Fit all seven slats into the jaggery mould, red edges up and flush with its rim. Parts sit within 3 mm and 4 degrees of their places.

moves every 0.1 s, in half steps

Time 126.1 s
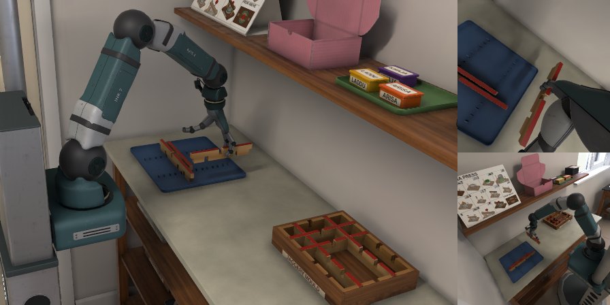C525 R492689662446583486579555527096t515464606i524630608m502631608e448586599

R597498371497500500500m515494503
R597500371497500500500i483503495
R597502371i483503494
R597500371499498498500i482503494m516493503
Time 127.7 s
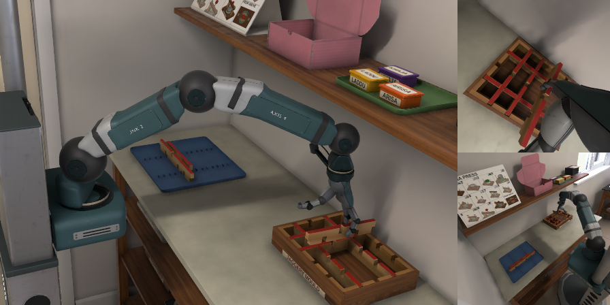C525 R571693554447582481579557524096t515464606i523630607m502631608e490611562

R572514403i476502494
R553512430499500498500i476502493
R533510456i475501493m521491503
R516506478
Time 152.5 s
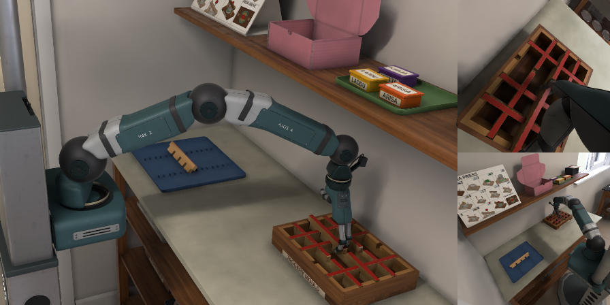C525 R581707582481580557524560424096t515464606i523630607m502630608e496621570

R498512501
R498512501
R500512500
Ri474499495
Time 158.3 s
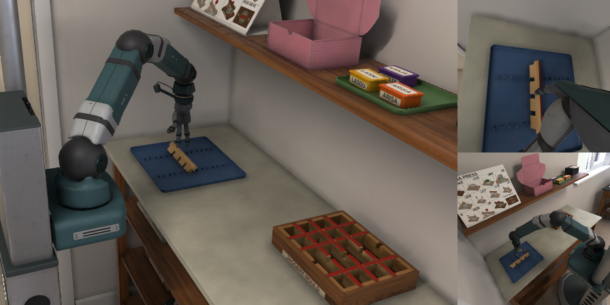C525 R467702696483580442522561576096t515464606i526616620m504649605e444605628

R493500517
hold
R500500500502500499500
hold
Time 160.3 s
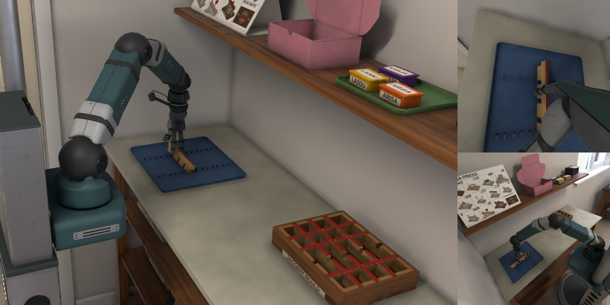C525 R463710696485580442520560577096t515464606i526614621m504650605e443607630

R493504495
R495508497
R497510500
R500512500
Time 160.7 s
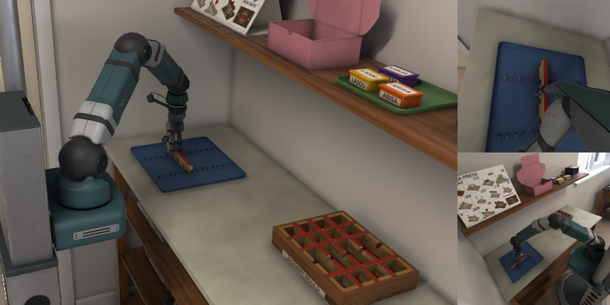C525 R462712696485580442520560577096t515464606i526614621m505650606e442607631

R500512500
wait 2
R500500500
hold
R502500499500498500500t500504504i497506495m499489506
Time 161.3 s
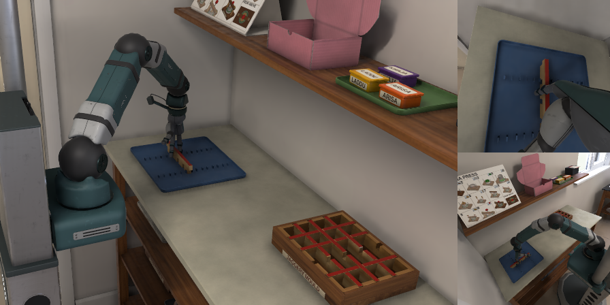C525 R462713696485580442520560577096t515464606i526614621m505650606e443608631

R509500498500484500500t501500500i495512490m499482503
R517500496500470500500i496515487m499485500
R520500496500462500500t500498498i497509491m501493496
R521498497500462500500i498509492m502496498
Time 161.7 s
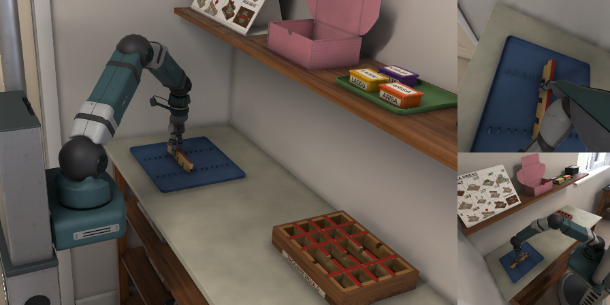C525 R466713695498580440503560580096t515464607i523625610m502636606e443609631

R521498500500462500500i497508493m503493500
R523500502500460500500i497508493m504492501
R523500502500460500500i496506494m505492502
R520500501500464500500
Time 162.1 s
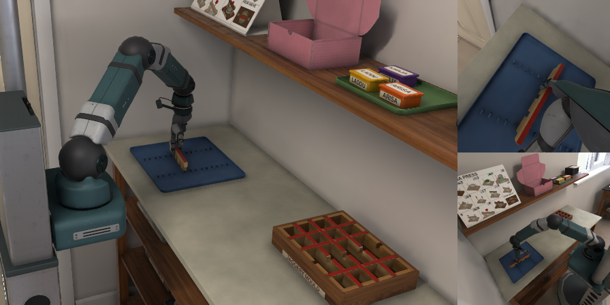C525 R470713695512580441484560578096t515464607i524630606m501631605e445610632

R513498502500478500500i494504496m506495503
R504492502i493504498m506495504
R500480500500498500500m507496504
R499470498i492503498m507496504
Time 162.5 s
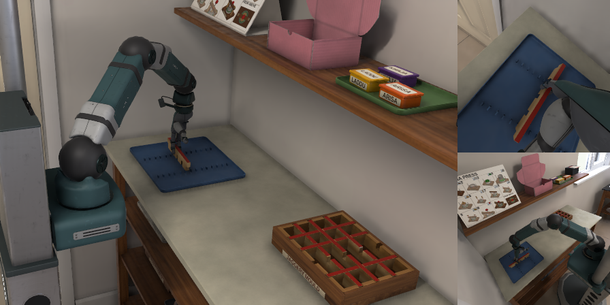C525 R472710696518580442475560576096t515464607i524632606m501630607e445610632

R500456500i492502498m508496504
R502446499i491501498
R508438488500504500500m509495504
R516438473500508500500i490501497
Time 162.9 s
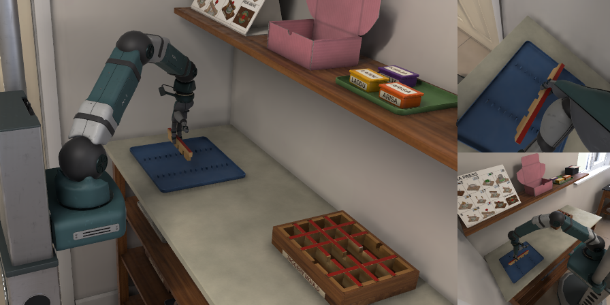C525 R473699694518580442477560576096t515464607i524630607m502630608e444606629

R532446451500514500500m510496503
R546458431500520500500i489502497
R558472411500526500500i488503497
R564484400500530500500m511496502
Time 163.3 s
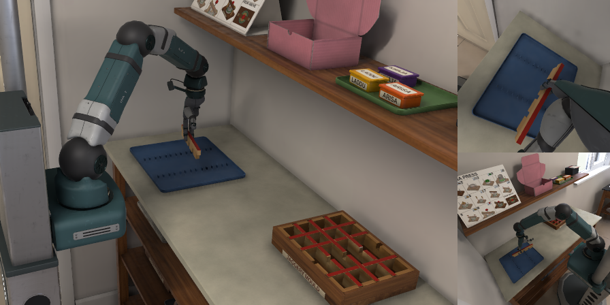C525 R483692679509580441489560579096t515464607i524630607m502630609e446597618

R570492395500530500500i487503497
R572494393498530501500i487502497m512496502
R572494393498532501500i486502497
R572496393500532500500
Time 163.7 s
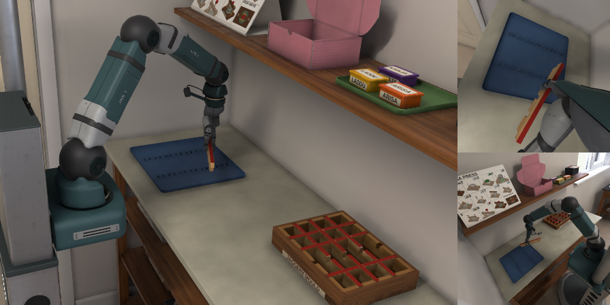C525 R495691660497580440504560580096t515464607i524630607m502630609e451590606

R571496396500532500500i485502496m513496501
R571496396500530500500
R573498398500530500500i485501496m514496501
R574498399500532500500i484501496
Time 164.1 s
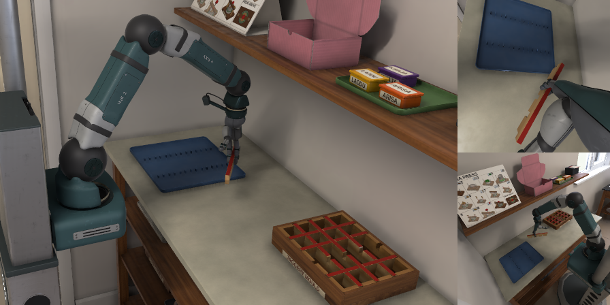C525 R509690639484580442522560577096t515464607i524630607m502630608e455588596

R574498399500532500500m515496501
R574498399500532500500i483501497
R575500401500530500500
R575500403500530500500i482501497m516495502
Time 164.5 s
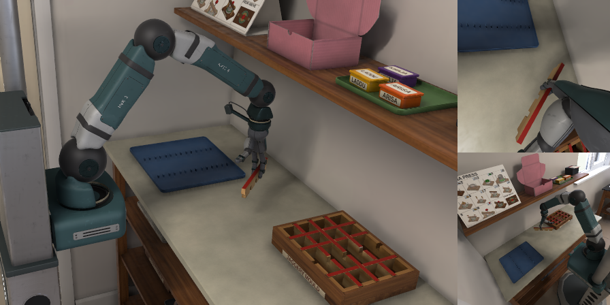C525 R526690616469580448540560569096t515464607i523630607m502630608e462589588

R575502403500530500500
R577502402500532500500m517495502
R578502404500532500500i481500497
R578504404500530500500i481499496
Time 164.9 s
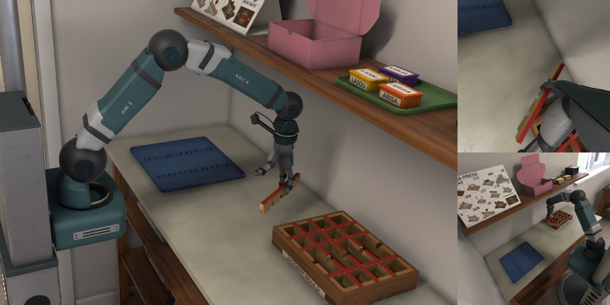C525 R541690596458579456555561558096t515464607i523630607m502630608e471593581

R579504405500530500500i480499496m518495502
R578504406502530499500
R579506408500532497500m519495501
R579506408500532497500i479500496
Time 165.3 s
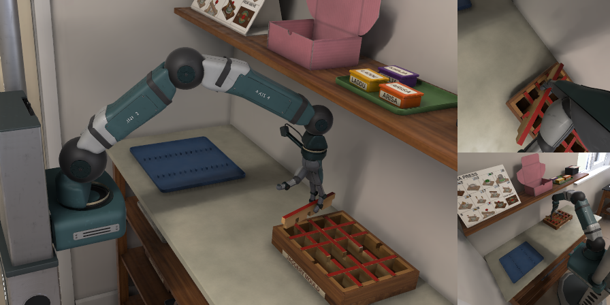C525 R557691578449580467567560544096t515464607i523629607m502630608e481601573

R580508410500530500500
R577508412500528500500i478500496m520495501
R571508420500526500500
R562508434499524498500i477499496
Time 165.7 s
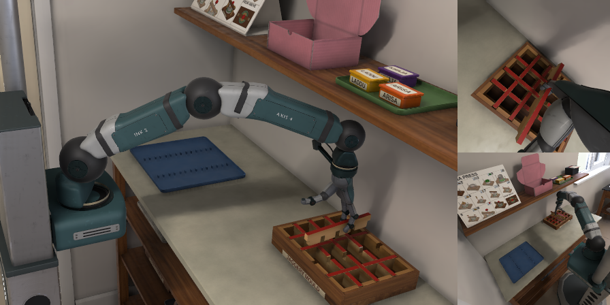C525 R572693561443579478574561530096t515464607i523630607m502630608e493616565

R545508454499516498500m521495501
R528506471499510498500
R514502485i476499495
Rm522495501
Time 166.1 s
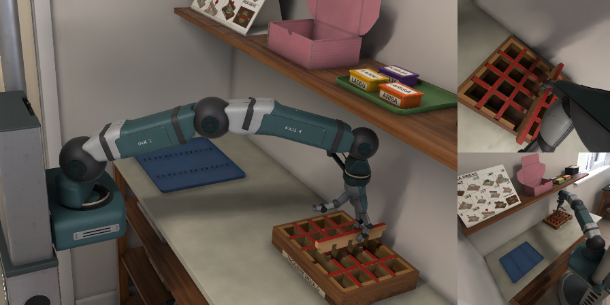C525 R577694555442580482576561525096t515464607i523630607m502630608e498626561

R500500500500500500500i475499496
Ri475499496
Ri474498496m523494501
Ri474498495
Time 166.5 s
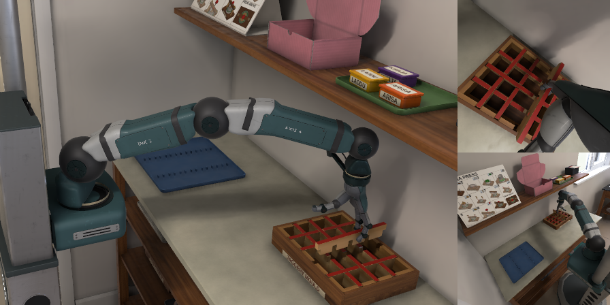C525 R577694555442580482576561524096t515464607i523630607m502631608e498626561

hold
R498504501
R497508503i474498495m524493500
R497512503500502500500
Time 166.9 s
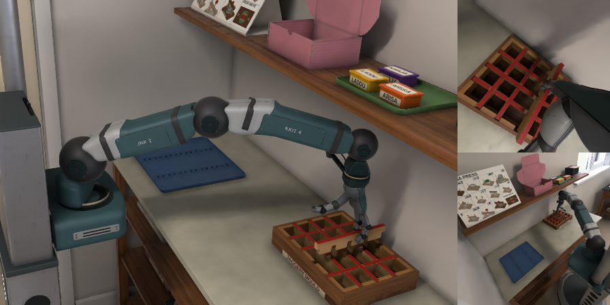C525 R577695556442579482576561524096t515464607i523630607m502630608e498626561

R497510503
R497512500
R500512500m524494501
R500512500
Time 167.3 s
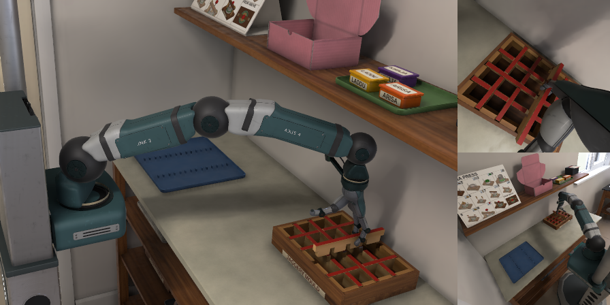C525 R576697556442579482576561524096t515464607i523630607m502630608e498626561

R500510500
R500510500m524494501
R500512500i474498496
R500512500
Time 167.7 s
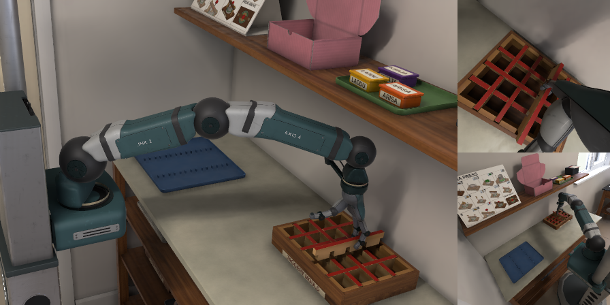C525 R576700556442579482576561524096t515464607i523630607m502630608e498626561

R500512500
R500512500
R500512500
R500514500
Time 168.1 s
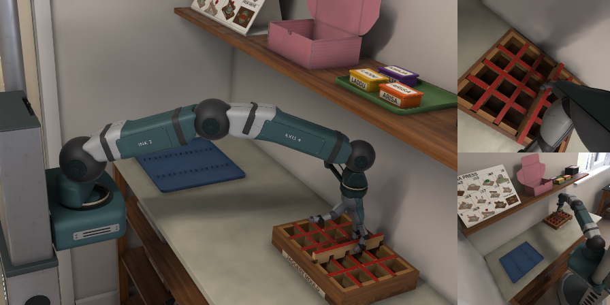C525 R576702556442580482576561524096t515464607i523630607m502630608e499627561

R500512500
R500510500
R499512498m524494500
R500512500
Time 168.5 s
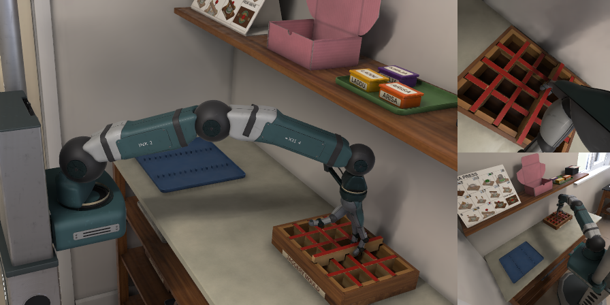C525 R577704556442579482576561524096t515464607i523630607m502630608e499628561

R500512500
R500512500
R497514500
R498512501
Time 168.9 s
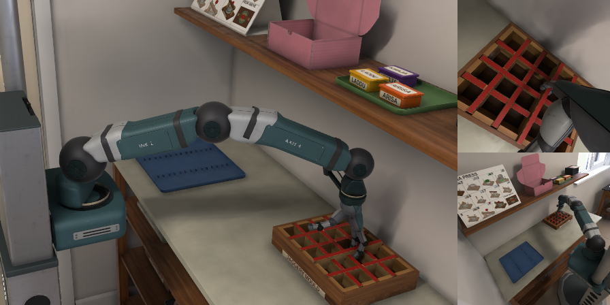C525 R576707556442580482576561524096t515464607i523630607m502631608e499629561

R500510500
R500512500
R500512500
Rm524494501
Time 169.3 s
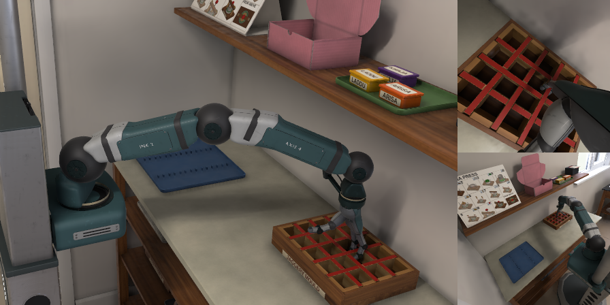C525 R577710556442580482576561524096t515464607i523630607m502630608e500630561

R500502500
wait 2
Ri481498498m518498500
Ri500495505m501512493
Rm502506498
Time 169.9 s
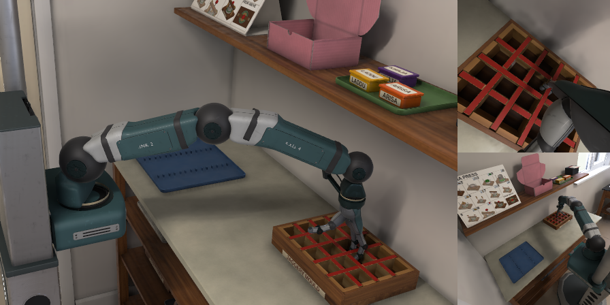C525 R577710556443580482576560524096t515464607i524629608m502631608e500630561

Rm504505499
Ri499497503m506500503
Ri499497503m507497506
Ri499497503m507495507
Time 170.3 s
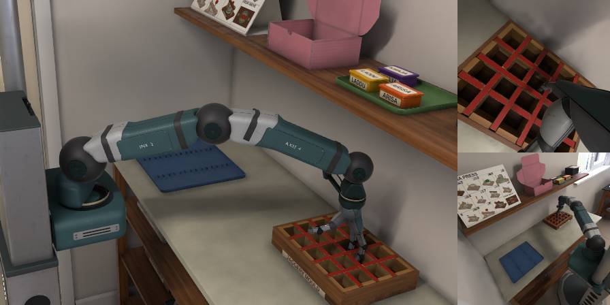C525 R577710556443580482576560523096t515464607i526625613m503637609e500630561

Ri499496503m507496506
Rm507500503
R496502501i499497503m507505498
Ri499497503m506511492
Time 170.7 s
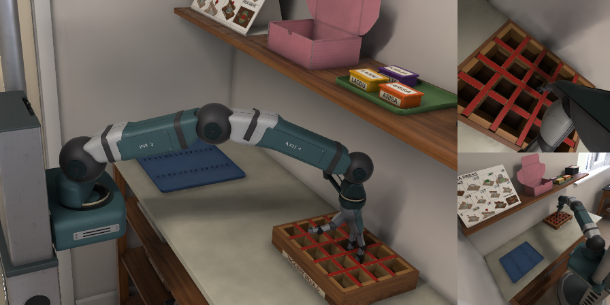C525 R577710556443580483577560523096t515464607i526623615m504639610e500630561

Ri499496503m505514488
R498500504500500500500i499496502m504513487
R499500511500514500500i499496502m502512486
R499498520500528500500m500512486
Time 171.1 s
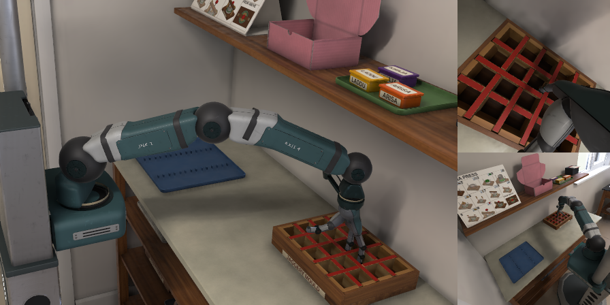C525 R576710557441580487578561517096t515464607i526620617m506649602e499629561

R500498524500534500500i500495503m498511487
R502498524500536500500i500495503m496510489
R505496522499538498500i500495503m495507492
R507492520500540497500m495503496
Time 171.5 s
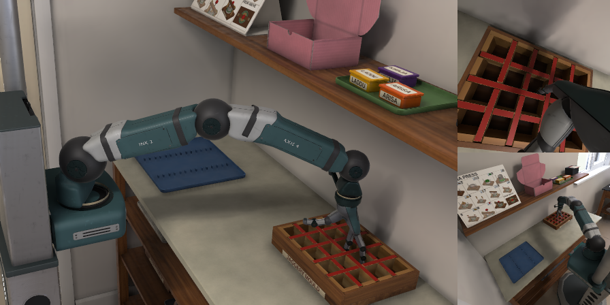C525 R575710562439579503579561497096t515464607i526617619m501656596e499628562

R508484522500540497500i500496502m498497502
R503476521499536498500m502494506
R486468515500522500500m504492509
R466462506500510500500m504496507
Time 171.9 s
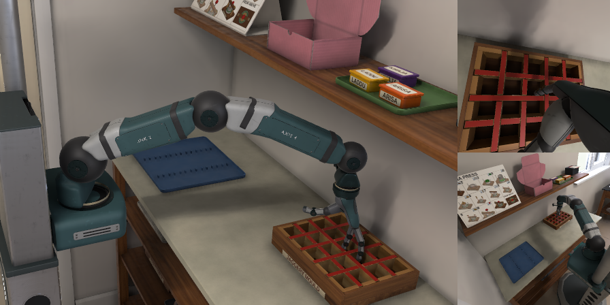C525 R575705566441580515577560480096t515464607i526615620m502650602e497623564

R436462502m503497506
R409464502m502499503
R388462504m503497505
R379456507m501499501
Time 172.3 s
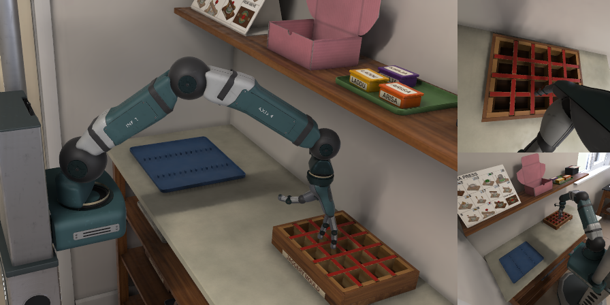C525 R556697567442580515577560479096t515464607i526614621m505649606e484604564

R380448505m500501500
R393444505
R420458503m499501499
R449480502
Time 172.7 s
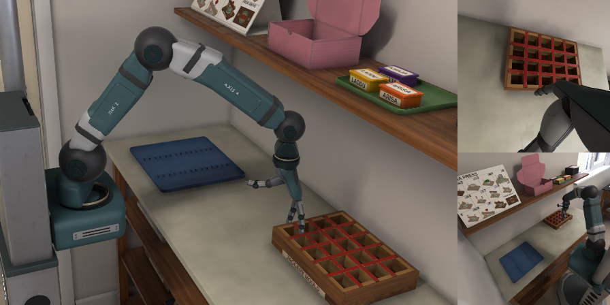C525 R537688567442580515578560479096t515464606i526614621m505650606e466588565

R477494501
hold
hold
hold
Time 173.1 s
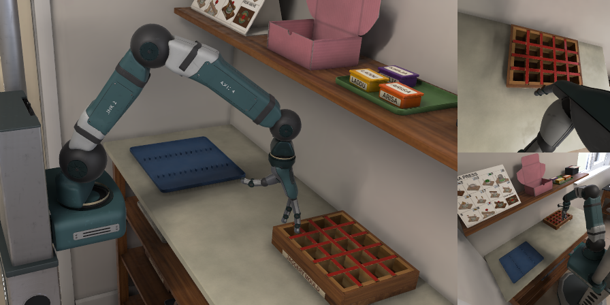C525 R534687567442580515577560480096t515464607i526614621m504650606e463586565

hold
hold
hold
hold
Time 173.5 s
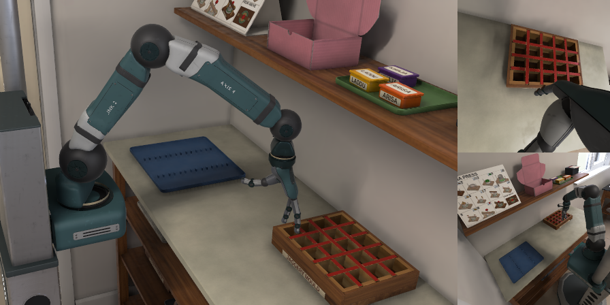C525 R534687567442580515577560480096t515464607i526614621m504650606e463586565

hold
hold
hold
hold
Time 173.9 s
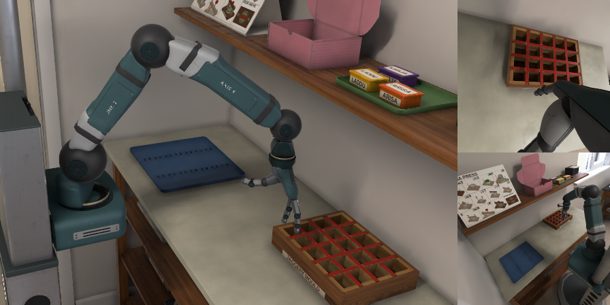C525 R534687567442580515577560480096t515464607i526614621m504650606e463586565

done
